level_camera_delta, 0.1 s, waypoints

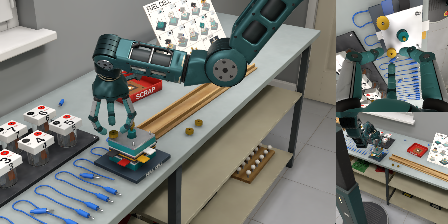R -144 625 1078, 0 100 -1, 18 -2 -98, 40, tips 0 -29 152, 24 14 152, -24 14 152. Base. Camera 744, 0 48 88, 100 0 0

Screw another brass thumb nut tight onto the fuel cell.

R500499501500470500499t500500500i500500499m500500499 B500500500
